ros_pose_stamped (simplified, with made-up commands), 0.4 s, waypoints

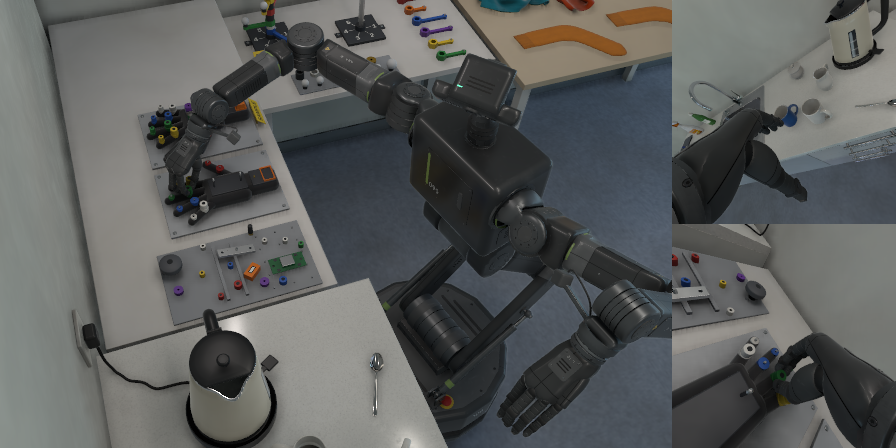R 540 -452 906, 7 2 -100, 96 28 7, 10, tips 15 33 124, 23 58 126, 7 58 125, -10 43 56, -22 41 51. L 352 503 1200, 0 0 -100, -100 0 0, 96, tips 15 12 123, 21 -106 124, 4 -106 125, -13 -107 122, -28 -104 102. Base. Camera 914 705 2250, -37 -50 -78, -83 55 4
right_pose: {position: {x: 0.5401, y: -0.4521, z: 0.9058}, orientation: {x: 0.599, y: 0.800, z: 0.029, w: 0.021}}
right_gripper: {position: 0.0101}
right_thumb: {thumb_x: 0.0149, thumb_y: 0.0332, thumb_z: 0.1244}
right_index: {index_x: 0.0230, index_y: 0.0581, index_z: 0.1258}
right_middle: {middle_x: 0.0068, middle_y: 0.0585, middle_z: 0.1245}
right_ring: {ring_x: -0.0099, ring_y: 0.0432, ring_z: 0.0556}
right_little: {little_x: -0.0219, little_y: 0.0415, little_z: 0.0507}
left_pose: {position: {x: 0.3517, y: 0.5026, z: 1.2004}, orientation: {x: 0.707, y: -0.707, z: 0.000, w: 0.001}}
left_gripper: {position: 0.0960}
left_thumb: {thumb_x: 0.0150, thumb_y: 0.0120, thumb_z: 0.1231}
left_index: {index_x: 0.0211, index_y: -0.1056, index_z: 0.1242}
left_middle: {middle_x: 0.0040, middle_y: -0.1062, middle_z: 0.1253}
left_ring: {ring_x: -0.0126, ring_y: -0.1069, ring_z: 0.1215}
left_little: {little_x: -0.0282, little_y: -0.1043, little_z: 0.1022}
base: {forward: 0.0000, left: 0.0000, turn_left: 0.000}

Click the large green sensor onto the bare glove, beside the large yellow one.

right_pose: {position: {x: 0.5398, y: -0.4526, z: 0.9065}, orientation: {x: 0.599, y: 0.800, z: 0.028, w: 0.021}}
right_gripper: {position: 0.0000}
right_thumb: {thumb_x: 0.0158, thumb_y: 0.0409, thumb_z: 0.1218}
right_index: {index_x: 0.0228, index_y: 0.0536, index_z: 0.1241}
right_middle: {middle_x: 0.0055, middle_y: 0.0547, middle_z: 0.1231}
right_ring: {ring_x: -0.0100, ring_y: 0.0433, ring_z: 0.0553}
right_little: {little_x: -0.0215, little_y: 0.0415, little_z: 0.0508}
left_pose: {position: {x: 0.3517, y: 0.5026, z: 1.2005}, orientation: {x: 0.707, y: -0.707, z: 0.001, w: 0.000}}
base: {forward: -0.0001, left: 0.0000, turn_left: -0.001}
